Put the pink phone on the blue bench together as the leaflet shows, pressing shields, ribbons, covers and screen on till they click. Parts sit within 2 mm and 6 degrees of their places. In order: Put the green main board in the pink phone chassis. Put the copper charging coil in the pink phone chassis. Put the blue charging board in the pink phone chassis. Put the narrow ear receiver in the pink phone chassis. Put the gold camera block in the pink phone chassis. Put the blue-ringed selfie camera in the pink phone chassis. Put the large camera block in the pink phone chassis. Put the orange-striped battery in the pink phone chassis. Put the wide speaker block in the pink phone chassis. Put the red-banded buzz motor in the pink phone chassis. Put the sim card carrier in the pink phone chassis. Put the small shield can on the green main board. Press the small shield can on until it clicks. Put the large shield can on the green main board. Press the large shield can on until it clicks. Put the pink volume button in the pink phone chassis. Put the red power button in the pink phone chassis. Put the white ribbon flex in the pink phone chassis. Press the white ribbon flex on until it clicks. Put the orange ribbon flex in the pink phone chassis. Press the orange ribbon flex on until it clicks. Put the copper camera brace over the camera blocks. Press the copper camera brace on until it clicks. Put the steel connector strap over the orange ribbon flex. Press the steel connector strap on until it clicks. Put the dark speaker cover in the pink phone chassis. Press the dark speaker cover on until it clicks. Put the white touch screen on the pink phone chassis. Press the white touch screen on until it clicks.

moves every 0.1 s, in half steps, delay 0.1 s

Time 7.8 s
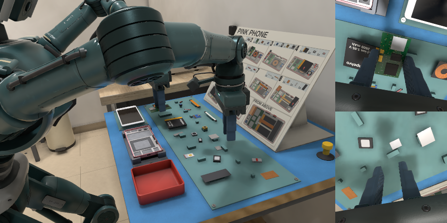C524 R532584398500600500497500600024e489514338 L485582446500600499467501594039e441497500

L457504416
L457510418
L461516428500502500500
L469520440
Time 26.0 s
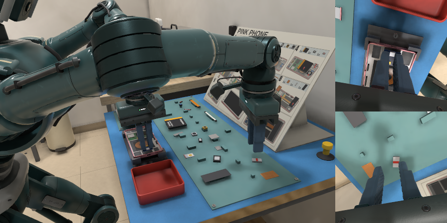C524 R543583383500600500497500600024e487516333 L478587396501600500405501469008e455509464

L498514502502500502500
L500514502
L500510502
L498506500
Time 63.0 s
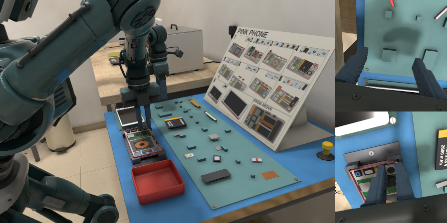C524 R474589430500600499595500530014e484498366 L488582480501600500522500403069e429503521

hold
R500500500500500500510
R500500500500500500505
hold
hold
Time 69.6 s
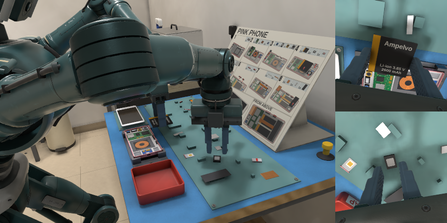C524 R522588388500600500598500478025e484516326 L485583422501600501527501404061e449499482

L453518438498494502500e497492450
L468516458e502500466
L482512476
hold
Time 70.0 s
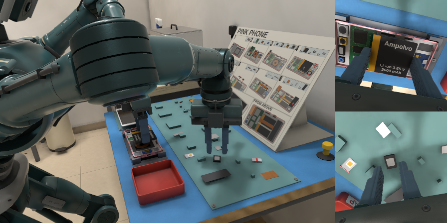C524 R522588388500600500598500478025e484516326 L474586408500600501530501405061e449498470

L500502498
hold
hold
L498508500500498500500
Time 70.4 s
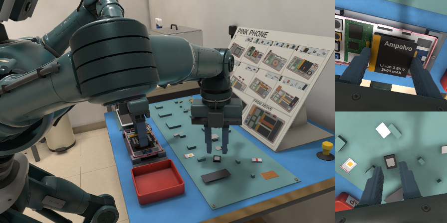C524 R522588388500600500598500478025e484516326 L473587407500600500530500405061e449498470

L498516500
L498514500
L500510500
L500506500
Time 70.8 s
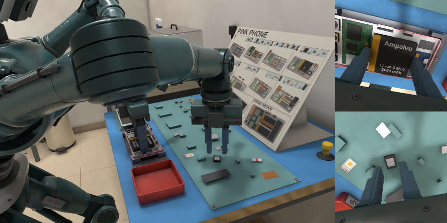C524 R522588388500600500598500478025e484516326 L473589407500600500531500405061e449499469

L500504500
hold
hold
hold
L500500500502500500510
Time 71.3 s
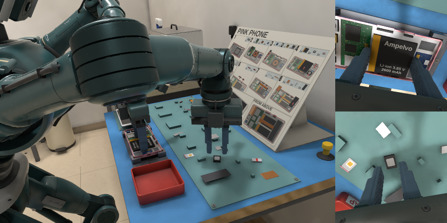C524 R522588388500600500598500478025e484516326 L473590407500600500531500405061e450499469

L500500500502500500505
L500500500500500500500
hold
L500498500
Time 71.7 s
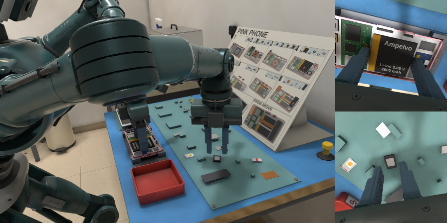C524 R522588388500600500598500478025e484516326 L473590407500600501531501405066e449499468

L500494500
L500488500
L500486500
L500488498
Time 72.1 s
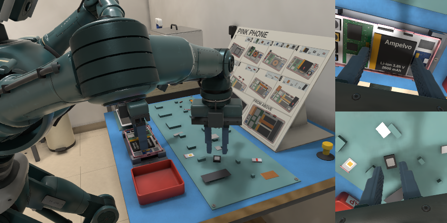C524 R522588388500600500598500478025e484516326 L473589407500600501531501405066e449499469

hold
hold
hold
R500512502 L498496512
R500524502 L496490526
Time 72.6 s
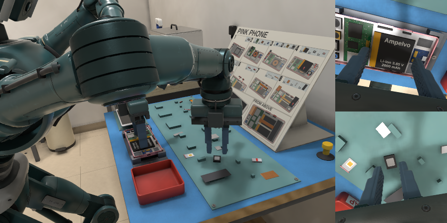C524 R522588388500600500598500478025e484516326 L473588407500600501531501405066e449498469

R500522502 L494486544
R500516502 L493480562
R500512502 L491478576
R500508500 L489480586
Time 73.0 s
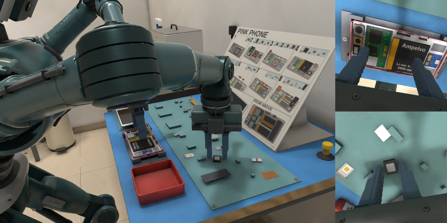C524 R522592389500600500598500478025e485517327 L472584416500600501531501405066e446495478

R500504500 L487482592
R500502500502500500496 L487486594500500500500
L487490592
R500500500500500500496 L489492594
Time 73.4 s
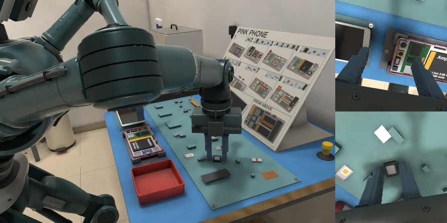C524 R522594389499600500598501478021e485518327 L470580436500600500531500405066e438491496

L489492594
R500498500500500500496 L487494592
L487498594e443510567
R500500502500500500496 L489500590e443512561
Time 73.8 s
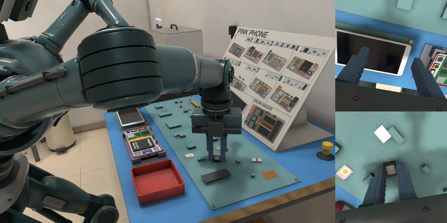C524 R522594389499600501598501478017e485518326 L467579460500600500531500405066e424493517

L491500582500500502500e449516553
R500500500 L491500570e457526550
L494500546e472528540
R500500500500500500505 L496502528e484522526
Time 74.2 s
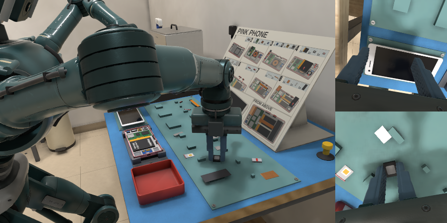C524 R522594389499600501598501478017e485518327 L465579475500600500531500405066e416497526

hold
L500500502
hold
hold
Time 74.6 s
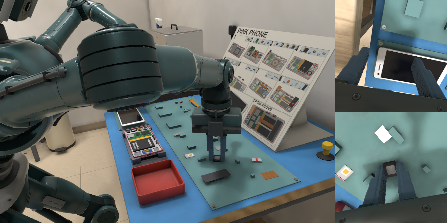C524 R522594389499600501598501478017e485518327 L465579479500600500531500405066e414500529

R500490500
R500480500
R500474500
R496472500
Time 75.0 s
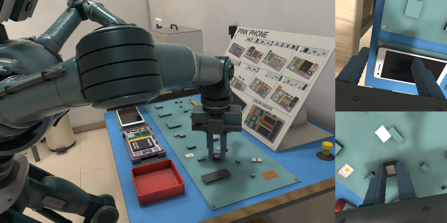C524 R522591389500600501598501478017e485517326 L465579479500600500531500405066e414500529

R482470502500496500500
R460468504500490500500
R432470509500482500500e482480482
R408476513498474500500e480480480
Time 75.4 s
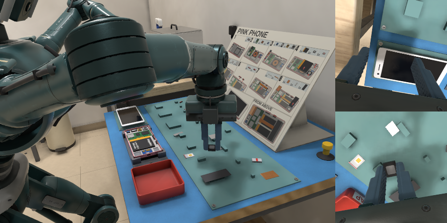C524 R516584390500600501599500484017e481514323 L465579479500600500531500405066e414500529

R396486513498470500500e482486482
R396496513500470502500e486490488
R396506515500470502500
R398512515500470502500
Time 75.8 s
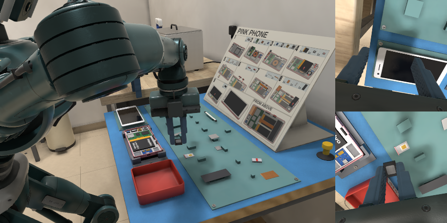C524 R493582392500600500600500506017e478511320 L465579479500600500531500405066e414500529

R408516513500472502500
R422520511500474502500
R450518509500480502500
R472512504500488502500e504494512
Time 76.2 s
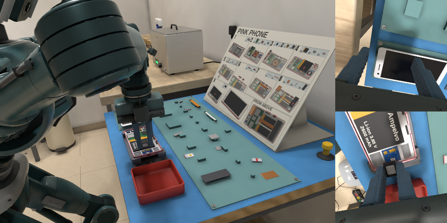C524 R476585394500600499597500525017e479510322 L465579479500600500531500405066e414500529

R486506502
R496502500
hold
hold
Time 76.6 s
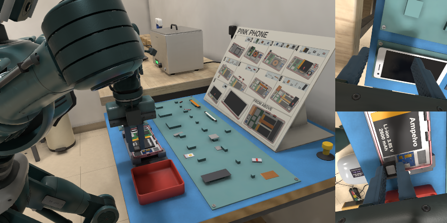C524 R472587395499600499595501530017e480510324 L465579479500600500531500405066e414500529

R500506502500498498500
R500512502
R500512500500498498500
R500510500
